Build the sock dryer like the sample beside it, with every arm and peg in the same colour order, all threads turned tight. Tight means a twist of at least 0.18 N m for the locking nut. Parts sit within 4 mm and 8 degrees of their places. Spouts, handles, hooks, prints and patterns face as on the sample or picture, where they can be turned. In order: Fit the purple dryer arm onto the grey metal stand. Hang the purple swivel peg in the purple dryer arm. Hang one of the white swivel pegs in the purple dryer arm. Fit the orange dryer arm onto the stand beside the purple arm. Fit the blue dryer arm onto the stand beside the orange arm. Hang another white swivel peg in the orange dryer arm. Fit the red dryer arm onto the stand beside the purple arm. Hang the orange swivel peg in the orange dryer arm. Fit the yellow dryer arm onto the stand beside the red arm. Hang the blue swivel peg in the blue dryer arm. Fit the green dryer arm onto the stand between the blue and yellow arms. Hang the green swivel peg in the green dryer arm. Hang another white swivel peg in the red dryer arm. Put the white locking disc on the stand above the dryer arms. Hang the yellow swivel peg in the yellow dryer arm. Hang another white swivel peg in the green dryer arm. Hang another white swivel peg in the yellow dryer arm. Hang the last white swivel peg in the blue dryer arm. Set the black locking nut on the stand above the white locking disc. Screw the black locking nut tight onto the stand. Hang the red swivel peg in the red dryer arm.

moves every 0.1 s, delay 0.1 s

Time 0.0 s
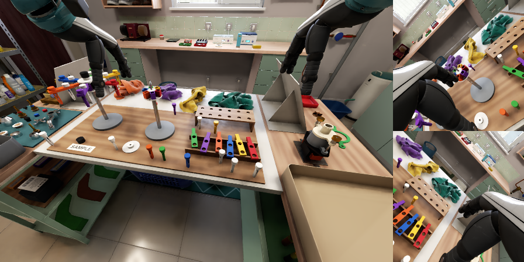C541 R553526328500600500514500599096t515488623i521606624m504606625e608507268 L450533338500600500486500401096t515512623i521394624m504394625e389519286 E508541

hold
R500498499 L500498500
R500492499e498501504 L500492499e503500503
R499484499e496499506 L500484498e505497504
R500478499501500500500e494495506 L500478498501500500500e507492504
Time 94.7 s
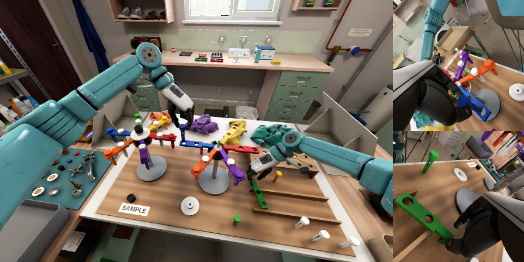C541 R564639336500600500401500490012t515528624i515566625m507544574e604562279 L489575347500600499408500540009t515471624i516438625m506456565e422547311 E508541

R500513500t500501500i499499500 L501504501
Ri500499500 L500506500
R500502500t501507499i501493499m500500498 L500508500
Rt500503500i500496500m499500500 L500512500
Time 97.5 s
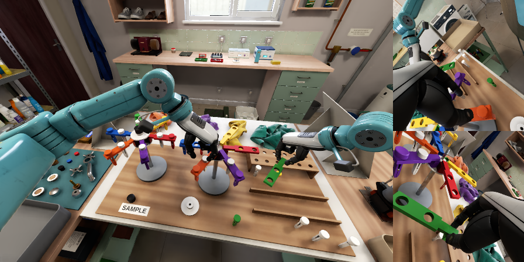C541 R574594328500600502443498582002t517535624i520559626m507545563e631536250 L506580316499600500402499520017t515476624i516431625m506457574e416552308 E508541

R486477506501519500500 L538519463500490500500
R483479507501519501500 L537524465500489500500
R480479509500520501500t506522492i500477490m500500499e488485522 L536528468500489499500
R477481510500520501500e484485527 L533534474500489499500
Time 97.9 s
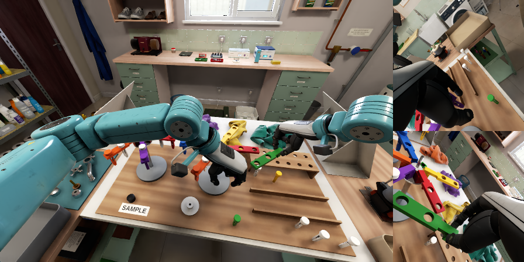C541 R568584330500600503468497595002t517535624i520559626m507545563e628532254 L522589300499600500400499505017t515476624i516431625m506457574e427556310 E508541

R475482511501519501500i502478491e482485527 L530539479500488499500
R474484512501519501500t500521492i504480492 L524546488500487499500
R473485512500519501500 L518551496500487499500
R472487512500519501500t497520492i504479491 L510553503500489500500
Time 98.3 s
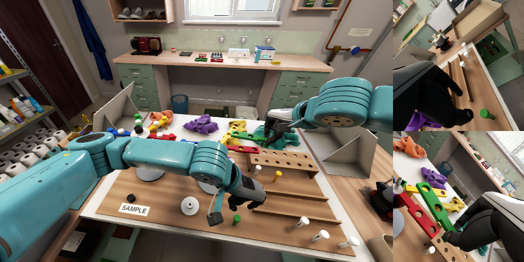C541 R557577335500600504496496600002t523535624i516559626m507545563e620525266 L534607293500600500401500488017t515476624i516431625m506457574e439566309 E508541

R472489512501519501500 L504551508501490500500
R473492511501519501500t496520492i501477490 L500542509501493500500
R474494510501519501500 L499530506500496499500
R475496510501519501500t501521492i497476489e463490523 L499516503
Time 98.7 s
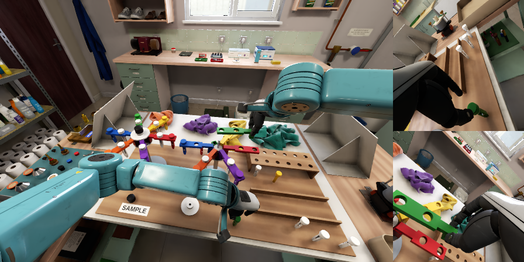C541 R546573340500600505524496597001t516535624i526558626m507545563e607521279 L536626295500600500403500475017t515476624i516431625m506457574e441578303 E508541

R476497509500519501500t508520492i492477488
R478498508500519501500t513520492 L499500501
R479500507501519501500i501479491
R480502507501519501500i502481492
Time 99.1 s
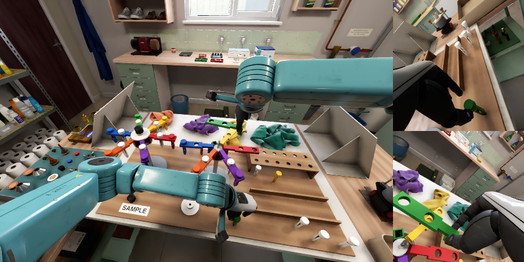C541 R536572344500600505551496586003t519533625i518557625m507545562e591518288 L536629296500600500403500475017t515476624i516431625m506457574e440581301 E508541

R480503506501519501500t502524491
R481505506501519501500t497523492
R481506506501519501500i499478490
R482509505500519501500
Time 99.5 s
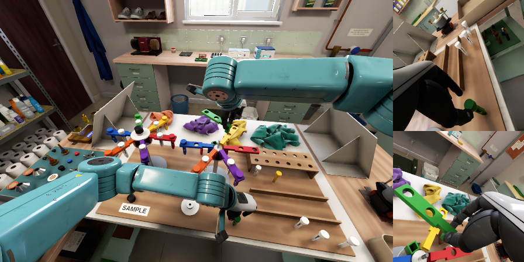C541 R527573347500600506573496568003t520534624i522559626m507545562e576520293 L536629296500600500403500475017t515476624i516431625m506457574e440581301 E508541

R483511505500519501500t503522491e464508506
R484516505501518501500i504480492
R486521504501516501500
R490524502501512501500
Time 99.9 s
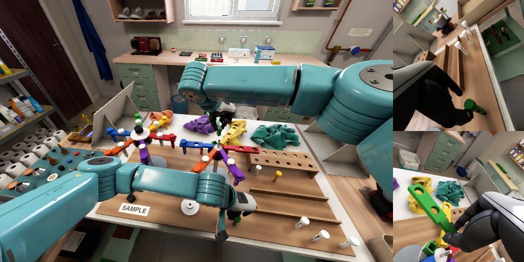C541 R520579349500600506589497546002t521534624i517559626m507545562e561524296 L536629296500600500403500475017t515476624i516431625m506457574e440580301 E508541

R494523501501507500500t499521492i501478490e489523502
R498514500
R500505500i499477489
Rt504521492i495476488
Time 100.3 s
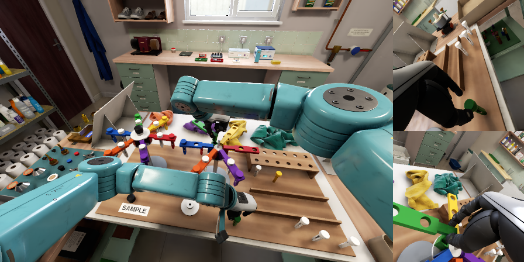C541 R518586349500600507593497537001t515535624i526558626m507545562e555532297 L536629296500600500403500475017t515476624i516431625m506457574e440580301 E508541

Rt508521492i497477489
Rt507521492i503480492
Rt502519493i502482493
R500500500t500518494i501483494
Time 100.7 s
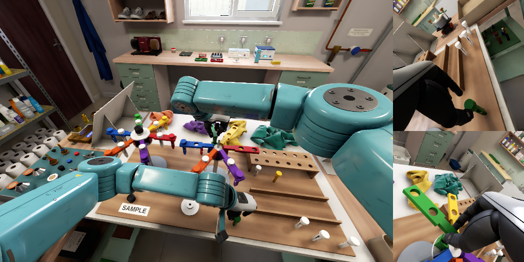C541 R518587349500600507593497538003t521534624i516558625m507545562e555532297 L536629296500600500403500475017t515476624i516431625m506457574e440580301 E508541

Rt499517494i503485494
R500500500499500500500t499516494
Rt499515495
Rt498515495
